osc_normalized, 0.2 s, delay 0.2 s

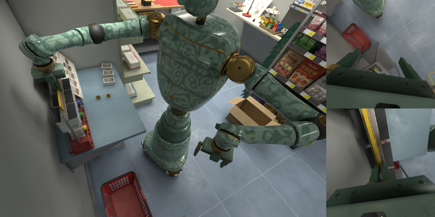R 577 -342 1113, -1 -2 -100, -94 35 0, 5. L 294 358 1025, 0 -1 -100, -34 94 -1, 110. Base. Camera 679 347 1680, -52 -37 -77, -68 73 10

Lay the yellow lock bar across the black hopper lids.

[0.000, 0.000, 0.000, 0.000, 0.000, 0.000, 0.99, 0.000, 0.000, 0.000, 0.000, 0.000, 0.000, -1.00, 0.000, 0.000, 0.000]
